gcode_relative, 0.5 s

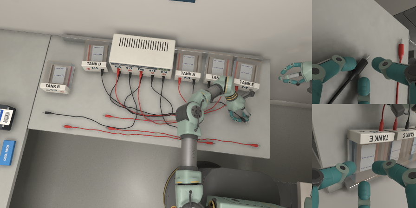R 667 -189 191, 1 56 -83, 52 70 49, 26, tips 0 -21 147, 18 11 147, -18 11 147. L 490 -63 26, -47 -60 -64, -40 -50 77, 26, tips 0 21 147, 18 -10 147, -18 -11 147. Base. Camera 196 355 1242, 25 3 -97, 12 -99 0

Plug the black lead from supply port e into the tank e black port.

T1 G91 G1 X0.0 Y0.0 Z0.0 A0.0 B0.0 C0.0 S25.8
T2 G91 G1 X-1.5 Y-1.6 Z-3.3 A0.1 B0.2 C0.0 S20.0
T2 M100 (thumb) 0.0 -1.1 -0.5
T2 M100 (index) -1.1 0.0 -0.7
T2 M100 (middle) 0.8 1.2 -0.8
